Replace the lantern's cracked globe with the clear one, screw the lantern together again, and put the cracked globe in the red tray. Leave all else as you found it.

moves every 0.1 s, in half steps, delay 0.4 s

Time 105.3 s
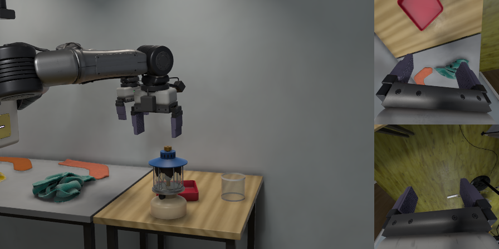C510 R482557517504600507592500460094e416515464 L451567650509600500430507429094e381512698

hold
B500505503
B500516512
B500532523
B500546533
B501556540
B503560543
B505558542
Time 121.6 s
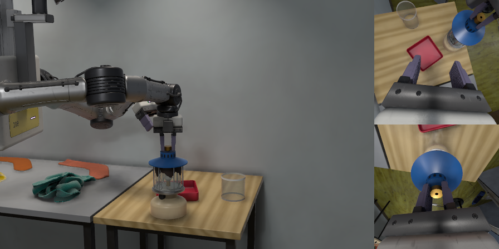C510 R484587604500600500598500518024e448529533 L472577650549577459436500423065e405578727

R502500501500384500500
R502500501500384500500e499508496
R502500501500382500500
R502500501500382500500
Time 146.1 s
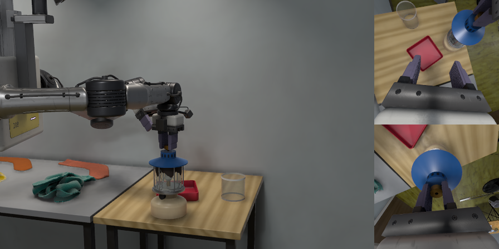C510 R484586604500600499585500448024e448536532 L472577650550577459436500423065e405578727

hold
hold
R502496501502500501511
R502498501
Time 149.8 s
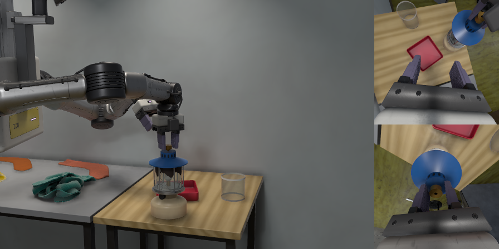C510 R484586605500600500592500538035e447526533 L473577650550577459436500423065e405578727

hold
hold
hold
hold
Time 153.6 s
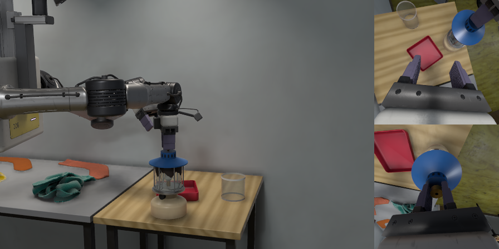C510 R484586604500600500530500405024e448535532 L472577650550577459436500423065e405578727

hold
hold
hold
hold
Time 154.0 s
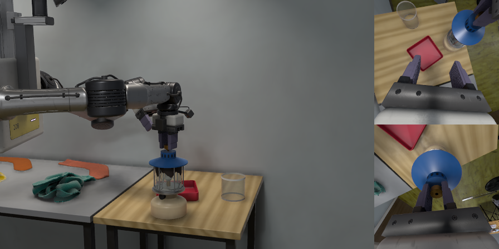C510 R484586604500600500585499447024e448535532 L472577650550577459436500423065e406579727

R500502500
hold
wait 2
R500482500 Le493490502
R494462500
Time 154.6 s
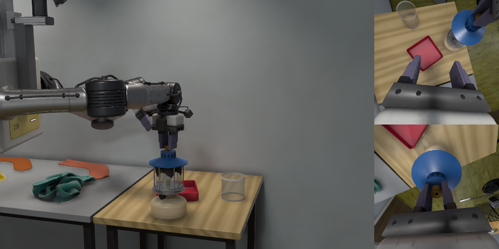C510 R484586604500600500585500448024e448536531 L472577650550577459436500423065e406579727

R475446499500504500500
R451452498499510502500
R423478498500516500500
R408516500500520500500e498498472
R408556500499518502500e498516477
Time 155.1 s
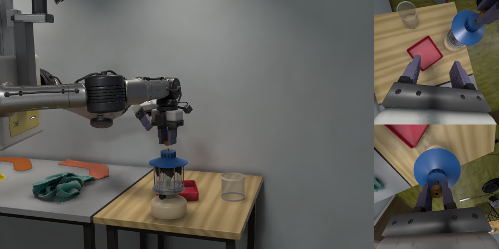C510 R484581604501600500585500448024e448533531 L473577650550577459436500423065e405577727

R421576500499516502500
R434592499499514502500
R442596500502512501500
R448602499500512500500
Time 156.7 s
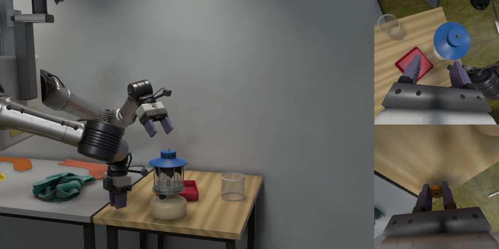C510 R441639604500600499565500424024e444563527 L479579627545577455429500429065e421584710

L509504461500504500500
L506502481
hold
hold
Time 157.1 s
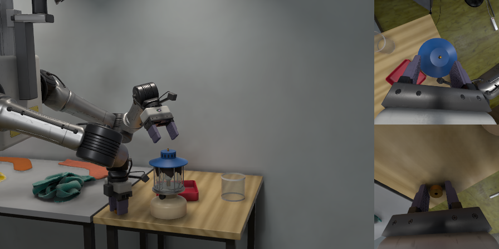C510 R441642604500600500565500424038e443566528 L483580608541578452424500435065e432586694

hold
L506508493
L512520487
L513532485
L510540488500500500460
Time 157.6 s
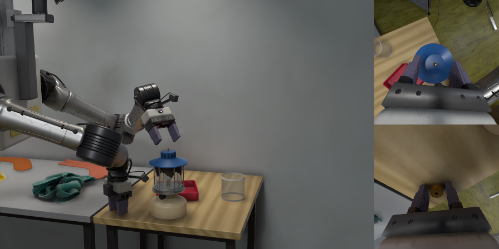C510 R441642604500600500565500424038e443566528 L484580604540578452423500436065e435586689

L504538493500500500460
L501528498500500500460
hold
L502504501
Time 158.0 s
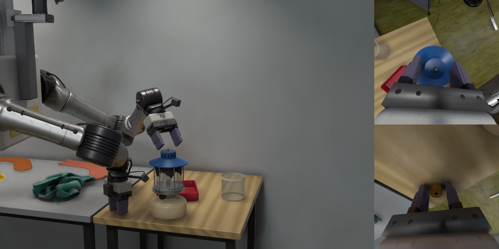C510 R441642604500600500565500424038e443566528 L486585602540578452423500436065e434588688

L502500501500500500460
L500500500500500500460
L500500500500500500490
L500500500500500500490
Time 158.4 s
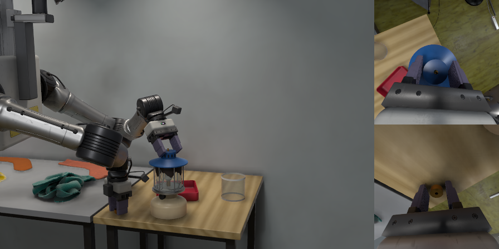C510 R441642604500600500565500424038e443566528 L487590602540578452423500436052e433590688

L500500500500500500490
L500496500
L500482500
L500462500
L502436501
L501420504
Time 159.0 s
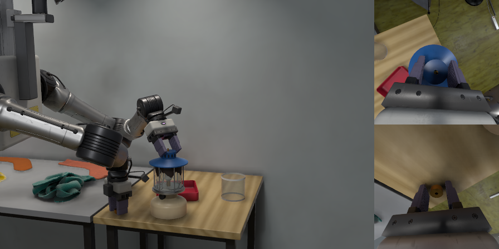C510 R441642604500600500565500424038e443566528 L487590602540578452423500436049e433590688

L500420523500496500500
R500498500 L499434546500490500500
R499482502 L498470577500484500500e482490547
R501462502501500498493 L498502599500478500500
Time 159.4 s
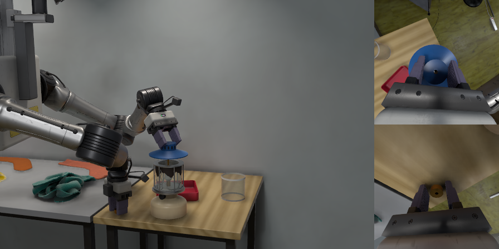C510 R441642604500600500565500424038e443566528 L487580602540578452423500436049e435587687

R506436500 L497524610500476500500
R511414499503498497500 L499528610500474500500
R521400498506498495500 L500536608500476500500
R531398494509496492500 L499540604500476500500
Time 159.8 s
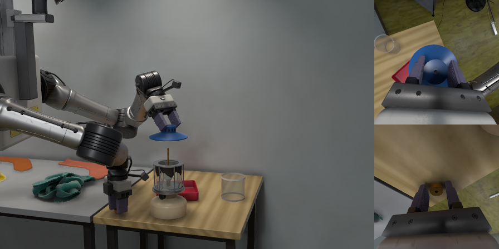C510 R441639604500600500565500424038e444566527 L486570613544578455429500430049e437581692

R539398495511494491500 L497548601500476500500
R545400494514492489500 L498552599500478500500
R550400494514492487500 L497558597500478500500
R554402495515492486500 L498562593502480501500
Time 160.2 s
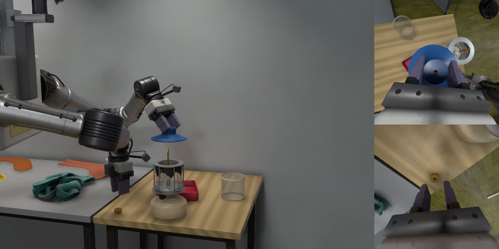C510 R444621604503600503566500425031e446556524 L486577636551578464442500418049e424583708

R558406494517492486500e494450465 L497568589502480501500
R567412492520492483500e490458462 L498572587500480500500
R578424491523490480500e488472457 L496574584500480500500
R584438489525488478500 L498576585500482500500
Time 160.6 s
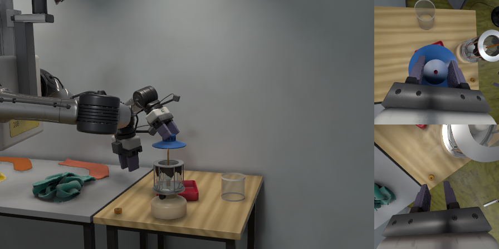C510 R452603603510599512570502429031e446544517 L486586654556578471454500411049e408583722

R589458488528486477500 L497576582500482500500
R589476488526486476500 L497576580500482500500
R582494491525488478500 L497580576500482500500
R573500492523490480500 L498582570500484500500
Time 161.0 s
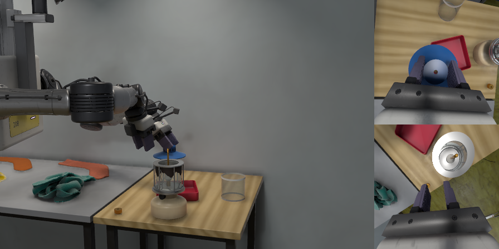C510 R468583601522593529575502434031e444535509 L485603674560578481469500405049e394581730

R557506492517492484500 L499580546502490501500
R540506493512494489500 L498572520502494501500
R520504497 L499556504
R506502500502500499500 L500538500500500500516
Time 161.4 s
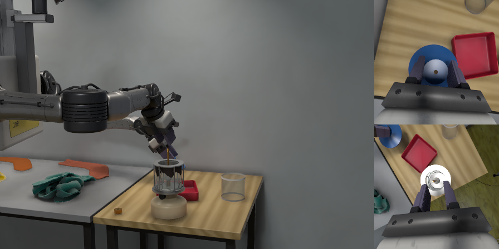C510 R486579599532582547582501442031e442539501 L485620690562578488481500402049e384580734

L500516500
L499504502
L500502500
hold
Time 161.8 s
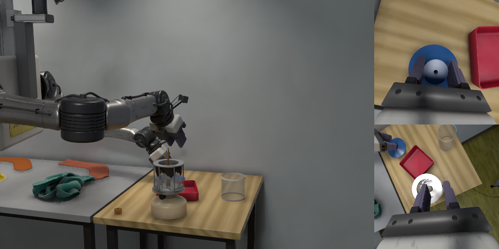C510 R493580597536576554584500445031e441544499 L484633695562578491485500401049e381586732

hold
hold
hold
R505514506
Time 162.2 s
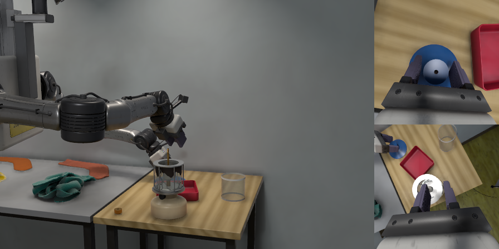C510 R493580598536576554583500445031e441544499 L484635695562578491484500401065e381587731

R507528510
R510548515
R510558515
R507564510
R503560505501500498469
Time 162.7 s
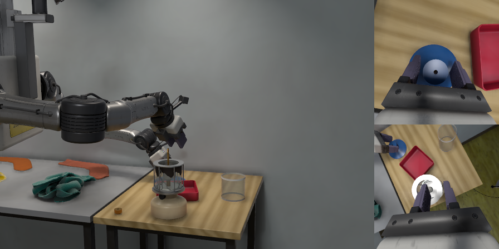C510 R493582598536576554583500445031e441544500 L484635695562578490484500401065e381587731

R500548500
R500532500500500500500
R502514501
hold
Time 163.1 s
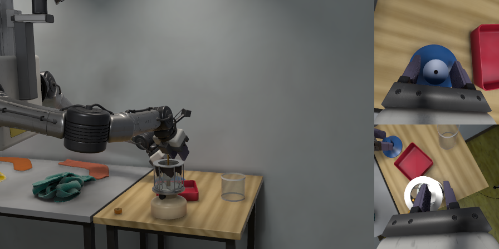C510 R495593601536576554584500445031e441551503 L484635695562578491484500401065e381587731

hold
R498502499 L500498500
L500482500
L499460496500500500460
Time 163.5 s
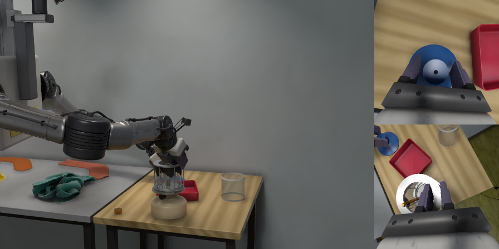C510 R495599601536576554584500445018e441555504 L484635695562578490484500401065e381587731

L501440475500506500460
R500498500 L504430449500512500460
R500484500 L508432423500520500500
R500462500e503474497 L509440405500524500462
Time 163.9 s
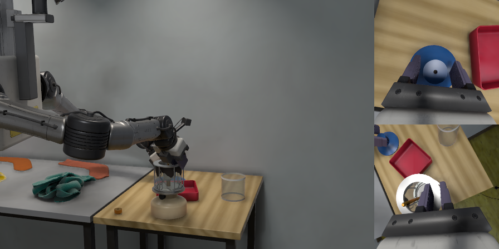C510 R495599601536576554584500445018e441555504 L485632695562578491485500401065e381586731

R501434498e506454495 L511444397500526500500
R502416499 L512446395498526499500
R502410499 L509446396498526499500
R499408502 L509444398499526502500
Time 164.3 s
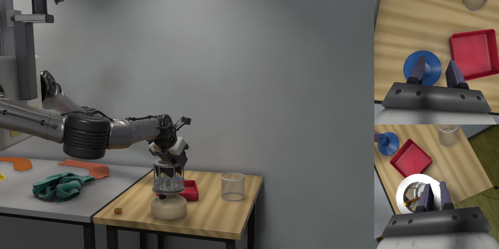C510 R495598601536576554584500445018e441555504 L485620686561578486477501403046e385583732

R500408500 L509444398500526500500
R499410496 L509444396500526500500
R488422476500502500500 L509444396500526500500
R476438453500504500500 L509444398500526500500
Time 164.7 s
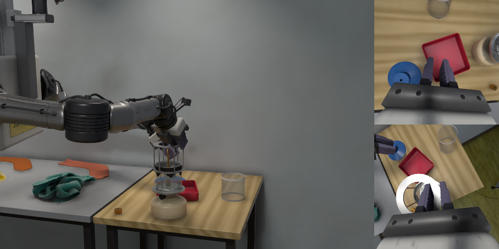C510 R495580601536576554583500445018e442545503 L487607662557578473457500410017e397587725

R463468427500508500500 L509446398500526500500
R455494410502510501500e454490414 L507446398500526500500
R452514401502510501500e445504405 L508448402500524500500
R452522401499510502500e440512407 L505452412498522499500
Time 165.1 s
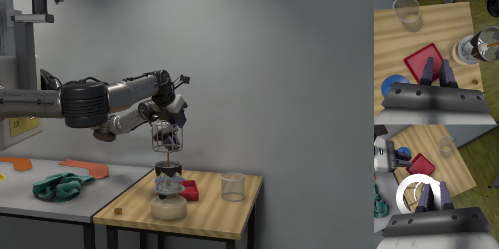C510 R493563598537576554583499444018e442536501 L489596641551578464441500419017e412589714

R451528402499510502500e435514414 L504464435498516499500
R453536405499510502500 L502480457499512502500
R455534412500510500500 L502488480
R460534422500508500500
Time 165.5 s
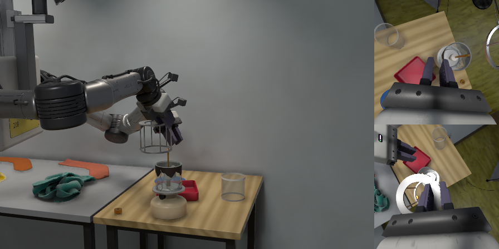C510 R484562579540575552579500439018e433534484 L491584620544578455428501431017e427588701

R471526442500506500500 L500500500
R481520459499504502500
R492508479
hold
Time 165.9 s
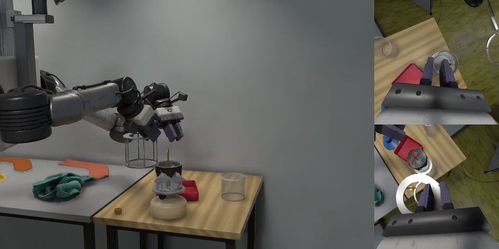C510 R475568560544576548574500433018e419537467 L492580612540578452423500436017e434585693

R500500500
hold
L502502501
L506514495
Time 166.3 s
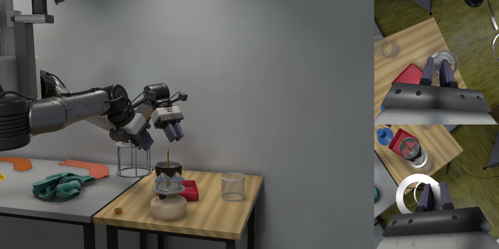C510 R471572553545576547573500431018e410539460 L491580612540578452423500436017e434585693

L509530490
L513548485
L513560485
L509566490
L504562495501500498497
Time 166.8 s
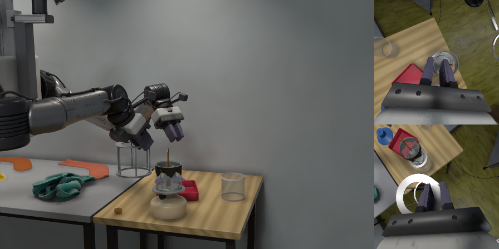C510 R471572553545576547573500431018e410539460 L492581612540578452423500436017e434586692

L502548499
L500532500500500500500
L500516500
L500506500500500500497
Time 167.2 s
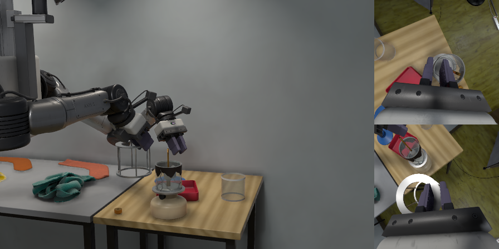C510 R471572553545576547573500431018e410539460 L494593609540578452423500436017e431591691

hold
L500498500500500500497
hold
L500500500500500500497
